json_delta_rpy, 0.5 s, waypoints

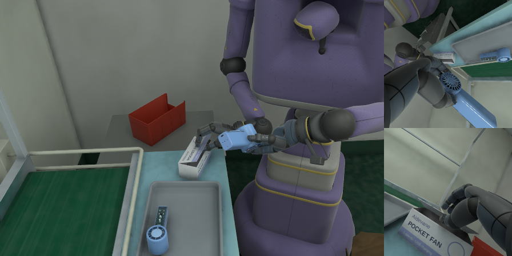R 378 -302 89, 47 -63 -62, 15 -63 76, 13, tips 17 26 106, 26 55 107, 7 55 107. L 515 -113 248, 38 -92 3, 57 26 78, 45, tips 11 -12 105, 26 -73 107, 7 -73 107. Camera 1163 26 761, -74 -34 -58, -39 92 -4

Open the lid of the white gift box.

{"right": {"position": {"x": 0.1, "y": -0.6, "z": 0.0}, "grip": 0.00, "thumb": {"thumb_x": 0.0, "thumb_y": 8.2, "thumb_z": -0.9}, "index": {"index_x": 0.0, "index_y": -6.0, "index_z": 0.1}, "middle": {"middle_x": 0.0, "middle_y": -6.0, "middle_z": 0.1}}, "left": {"position": {"x": 0.2, "y": 0.0, "z": 0.1}, "grip": 0.37, "thumb": {"thumb_x": 1.6, "thumb_y": -27.9, "thumb_z": -7.1}, "index": {"index_x": 1.0, "index_y": 21.3, "index_z": -4.2}, "middle": {"middle_x": 1.0, "middle_y": 11.3, "middle_z": -1.2}}}
